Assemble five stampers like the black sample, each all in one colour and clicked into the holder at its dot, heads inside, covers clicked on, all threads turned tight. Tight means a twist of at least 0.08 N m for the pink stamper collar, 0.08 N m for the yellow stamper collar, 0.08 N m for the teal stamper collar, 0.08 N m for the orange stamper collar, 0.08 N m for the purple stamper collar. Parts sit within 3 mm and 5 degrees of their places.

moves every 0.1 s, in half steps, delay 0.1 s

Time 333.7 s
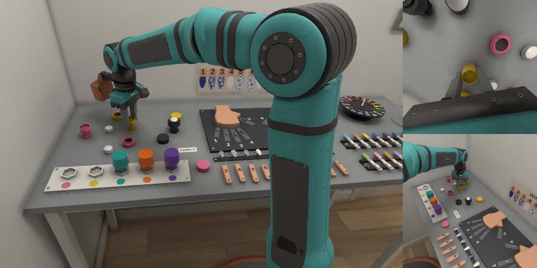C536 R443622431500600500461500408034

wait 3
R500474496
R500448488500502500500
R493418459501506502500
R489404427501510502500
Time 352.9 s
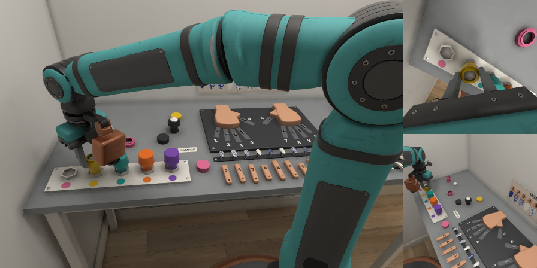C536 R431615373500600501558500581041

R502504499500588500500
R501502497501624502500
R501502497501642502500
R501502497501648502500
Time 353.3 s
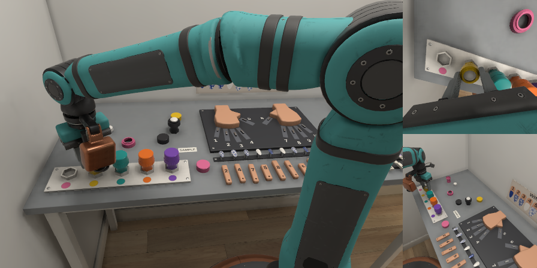C536 R431616373500600501587499549041

R501502497499650503500
R502502499499650503500
R502502499499652503500
R502500499501652502500
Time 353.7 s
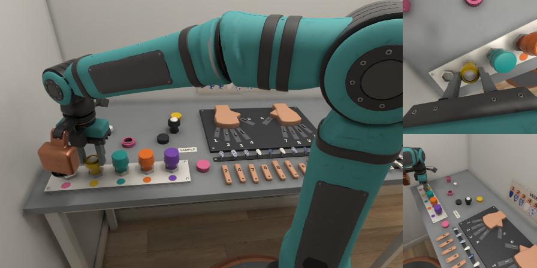C536 R431616373500600501596500472041

R501500497501652502500
R501500497501652502500
R501500497501652502500
R501500497501652502500
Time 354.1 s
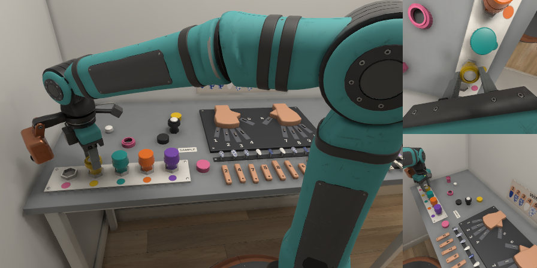C536 R431616373501600500555500417041

R502500499501652502500
R502500499501652502500
R502500499501652502500
R501500497500652500500
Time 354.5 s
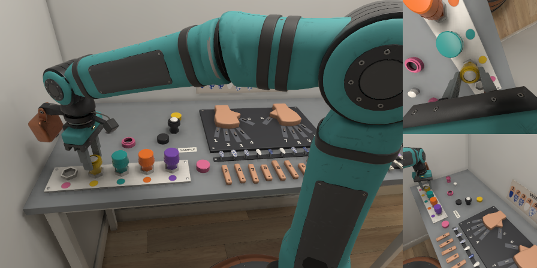C536 R431616373500600500469500405041

R501500497500652500500
R501500497500652500500
R501500497500652500500
R501500497500652500500
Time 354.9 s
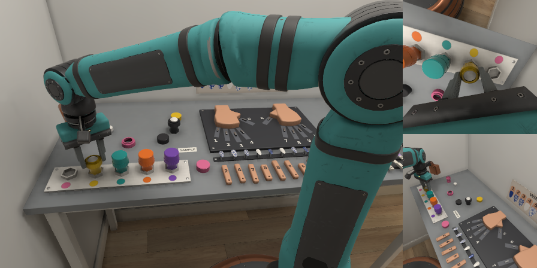C536 R431616373500600500415500448041

R501500497500652500500
R501500497500652500500
R501500497500652500500
R501500497500652500500
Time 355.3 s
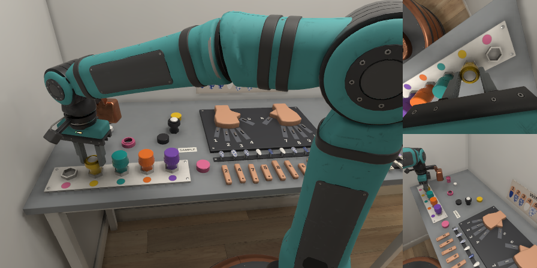C536 R431616373500600500406500535041

R501500497500652500500
R501500497500652500500
R501498497500650500500
R501498497500650500500
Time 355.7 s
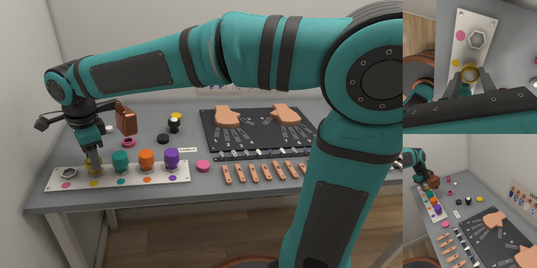C536 R432617373500600500460500592041

R501498497500624500500
R501498497500582500500
hold
hold
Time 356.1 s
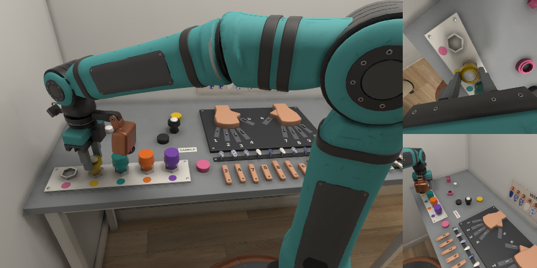C536 R432617373500600501520499598041

hold
hold
R501498497500500500510
R501498497500500500509
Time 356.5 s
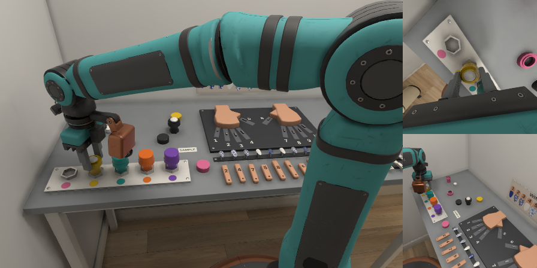C536 R432617373500600501524500597041

hold
hold
hold
R502496499500472500500
R502496499500428500500
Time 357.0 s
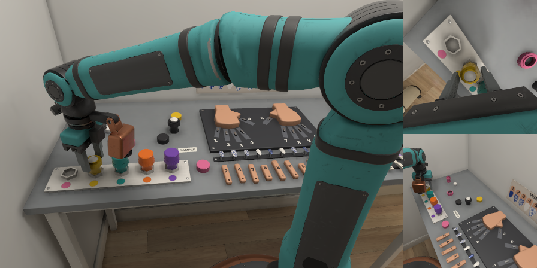C536 R431617373500600500524500597050

R502496499500386500500
R502496499500362500500
R502496499500354500500
R501496497500350500500
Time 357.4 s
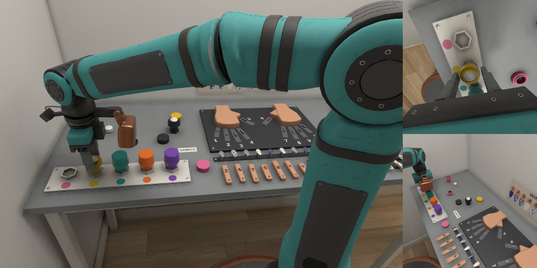C536 R431616373500600500468500595050

R501496497500350500500
R501496497500348500500
R503496498500348500500
R503498498500348500500
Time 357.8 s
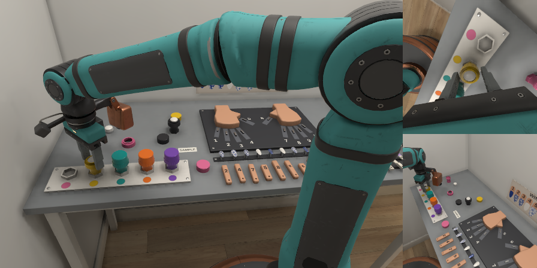C536 R431616373500600500410500543050

R503498498500348500500
R502498499501350502500
R502496499501350502500
R502496499500350500500
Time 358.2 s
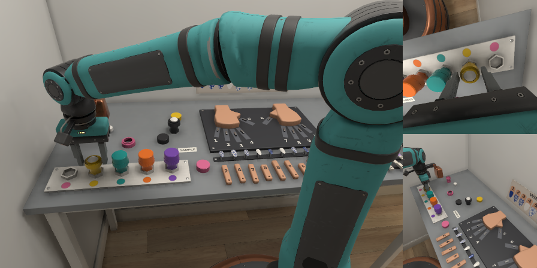C536 R431616373500600500407500465050

R502496499500348500500
R501498497500348500500
R501498497498348501500
R502498499498348501500
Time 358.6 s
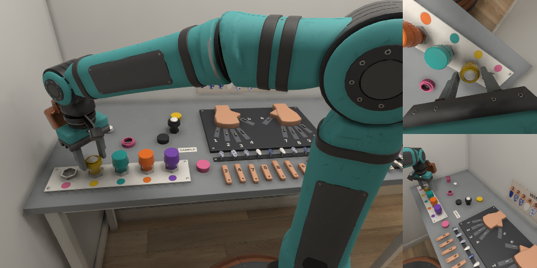C536 R431616373500600501461501408050

R502496499500350500500
R502496499500380500500
R501496497500424500487
hold
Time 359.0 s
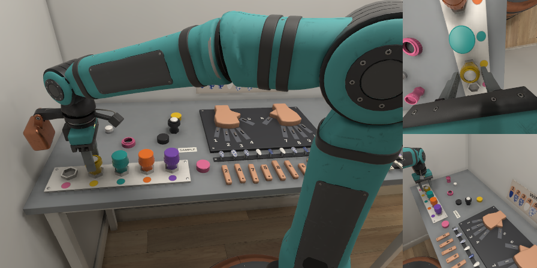C536 R431616373500600501533500406050

R502498499
hold
R502498499500502500500
R502498499500532500500
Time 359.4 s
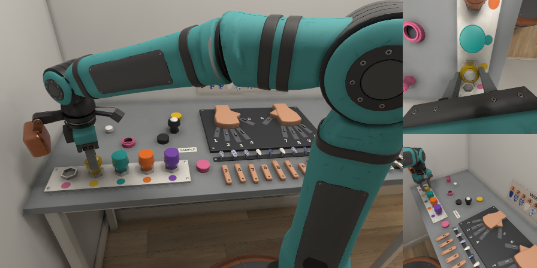C536 R431616373500600500542500409041

R502498499500576500500
R502498499500616500500
R502498499500638500500
R502498499500648500500
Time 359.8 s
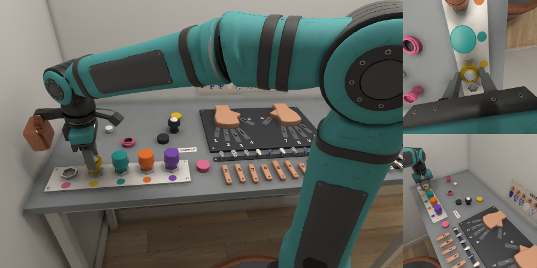C536 R431616373500600500505500400041

R501498497500650500500
R502498496502650499500
R502498496502650499500
R502498496502652499500
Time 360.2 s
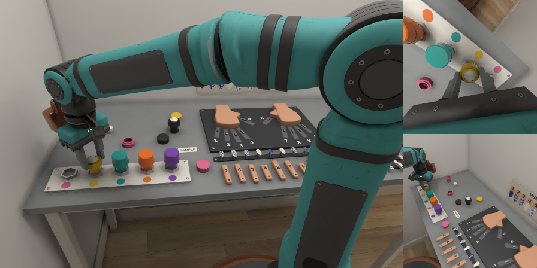C536 R431616373500600500432500427041

R502498496500652500500
R501498497500652500500
R501498497500652500500
R501498497500652500500
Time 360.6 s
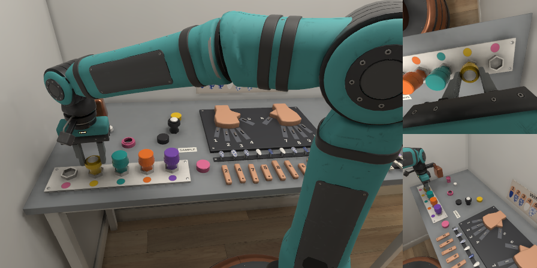C536 R431616373500600500400500499041

R501498497500652500500
R501498497500650500500
R501498497500650500500
R501498497500650500500
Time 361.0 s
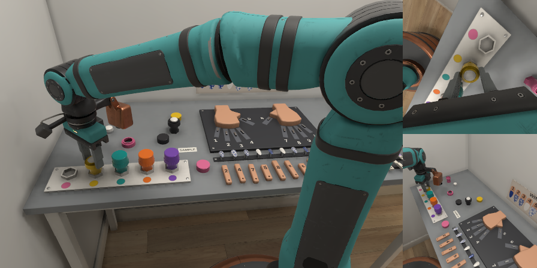C536 R432616373500600500430500571041

R501498497500652500500
R501498497500648500500
R501498497500616500500
R501498497500572500500
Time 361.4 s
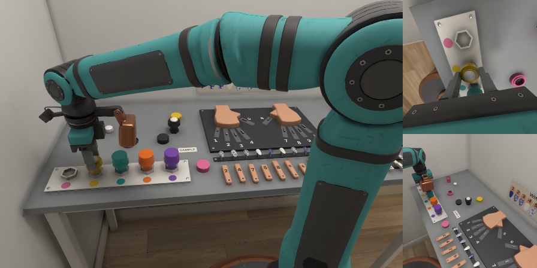C536 R432616373500600500502500600041

hold
hold
hold
hold
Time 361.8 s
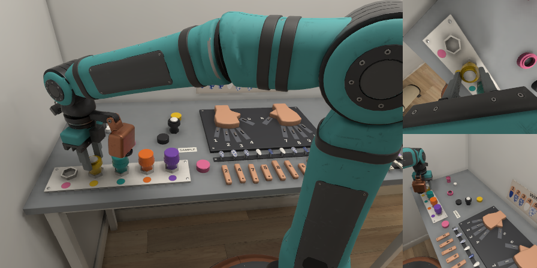C536 R432617373500600500524500597041

R501498497501498502510
R501498497501498502509
hold
R502498499500500500500
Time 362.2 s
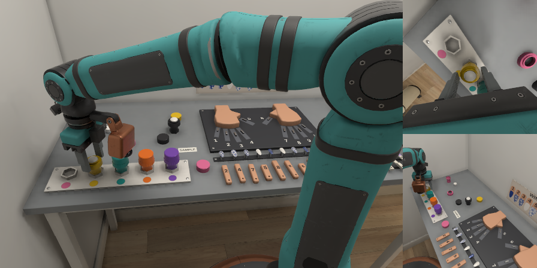C536 R431617373500600500524500597050

R502498499500498500500
R502498499500464500500
R502496499500420500500
R502496499500380500500
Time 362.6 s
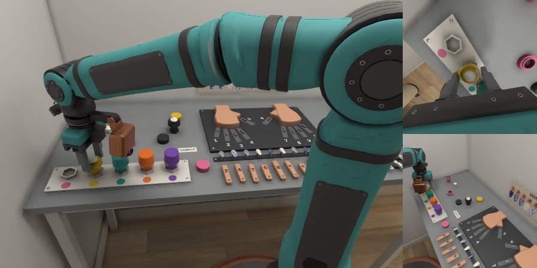C536 R431617373500600500510500600050

R502496499500360500500
R501498497500352500500
R501498497500350500500
R501498497500350500500
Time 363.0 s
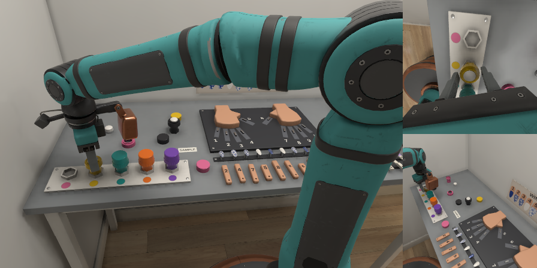C536 R431617373500600500438500579050

R502498499500348500500
R503496498500348500500
R503496498501348502500
R503496498501350502500
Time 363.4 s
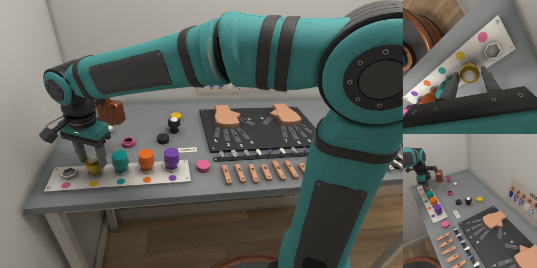C536 R431617373500600500400500510050

R502498499501350502500
R502498499500348500500
R501498497500348500500
R501496497500348500500
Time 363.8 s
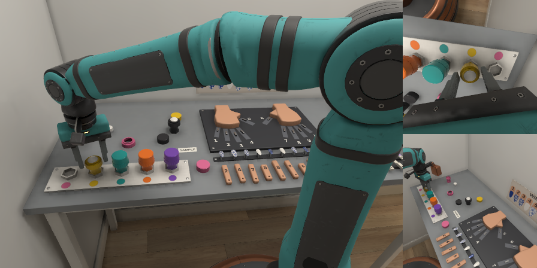C536 R431617373500600500424500435050

R501496497500348500500
R502496499500356500500
R502498499500394500500
R502498499500438500488
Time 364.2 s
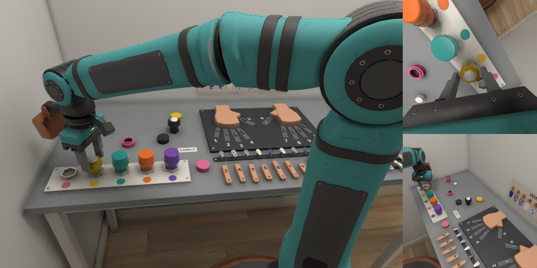C536 R431616373500600501490501401050

hold
hold
hold
R502498499498506501500
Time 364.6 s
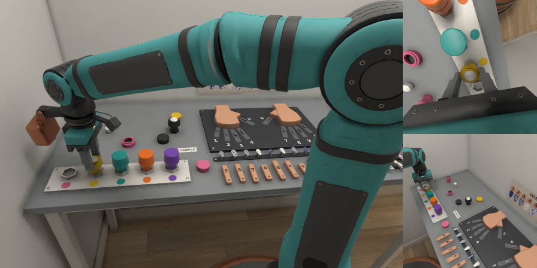C536 R431617373500600501501501400042

R502498499498544501500
R502498499500588500500
R501498497500624500500
R502498496500642500500
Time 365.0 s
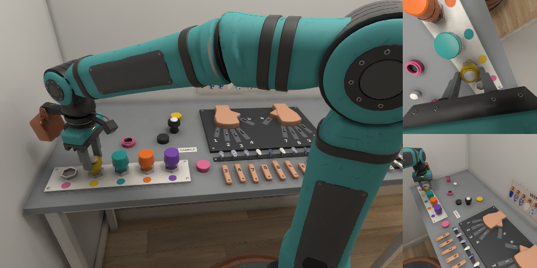C536 R431617373500600500476500403042

R502498496500648500500
R502498496500650500500
R501498497500650500500
R501498497500650500500
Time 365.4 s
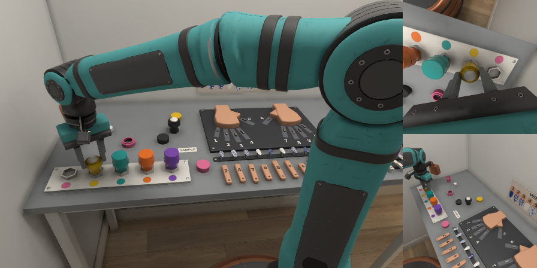C536 R431617373500600500410500457042

R501498497500650500500
R501498497500650500500
R501498497500650500500
R501498497500652500500
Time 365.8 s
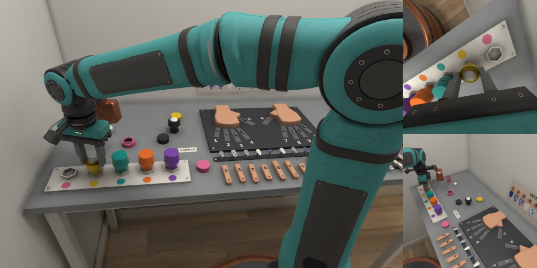C536 R432617373500600500406500535042

R501498497501652502500
R501498497501652502500
R501498497500650500500
R501498497500642500500
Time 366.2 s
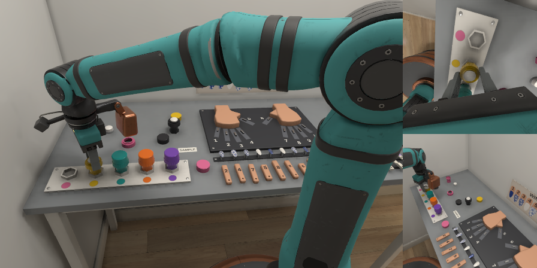C536 R432617373500600500452500588042

R501498497500606500500
R501498497500564500500
hold
hold
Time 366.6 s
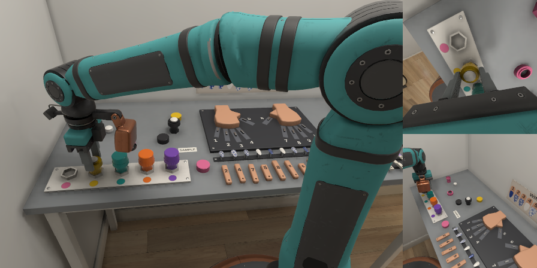C536 R431617373500600500504500600042

hold
hold
R502498499500502500516
hold
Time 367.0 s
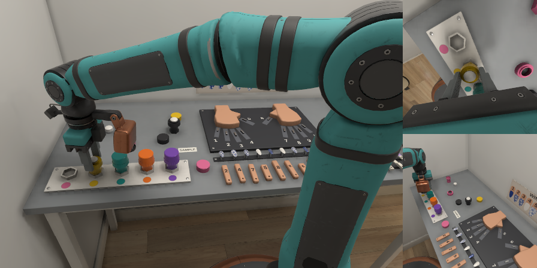C536 R431617373500600500506500600056

hold
hold
R502492499
R502470499
R509446506500498500500
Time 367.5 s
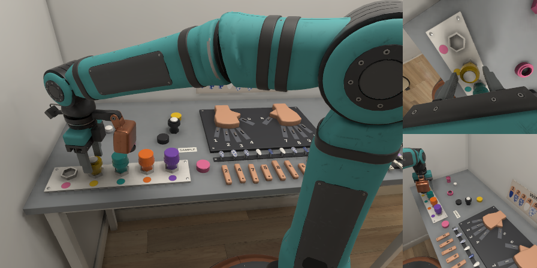C536 R431617373500600500506500600058

R529426538500488500500
R554422577500476500500
R576432615500464500500
R589450636500454500500
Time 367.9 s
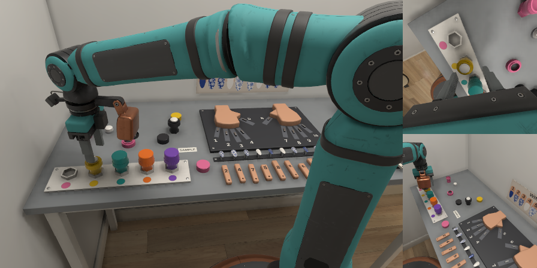C536 R434608377500600500502500600058

R596466647500446500500
R601478651500442500500
R603488655502438499500
R604494656503436501500
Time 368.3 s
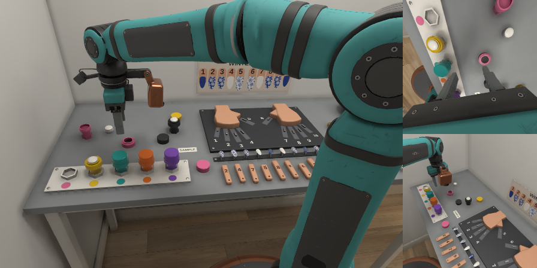C536 R450601402500600499472501596058

R604504656503436501500
R603514655503436501500
R602528653502440499500
R599542648502442499500
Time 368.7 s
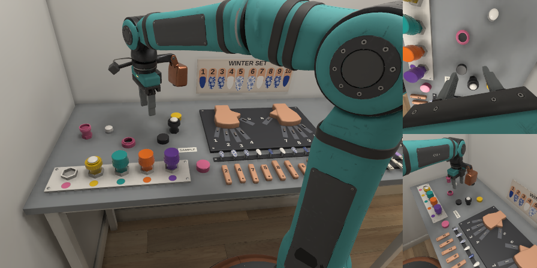C536 R465602426499600499441500581058

R589564633502450499500
R576578613502458499500
R554582577502470499500
R533574545502480499500
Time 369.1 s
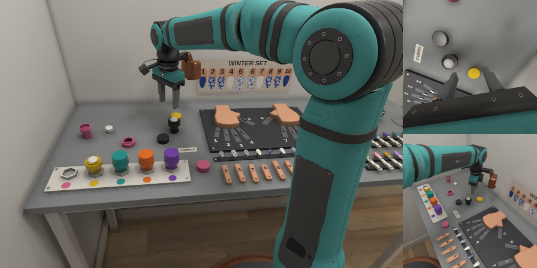C536 R478611446500600499422500563058

R517552520
R507528507
hold
hold
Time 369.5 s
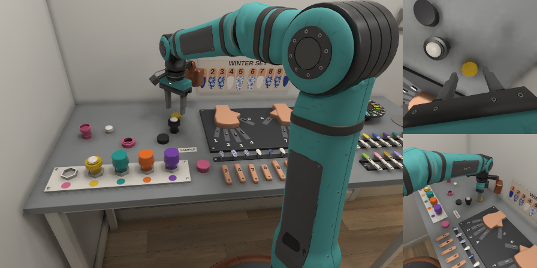C536 R481620450500600499418500558058

hold
hold
R502510496
R502520496
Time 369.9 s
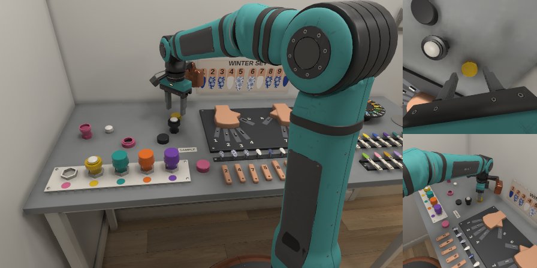C536 R481620451500600500418500558058

R502532496
R502534499
R502528499
R502520499
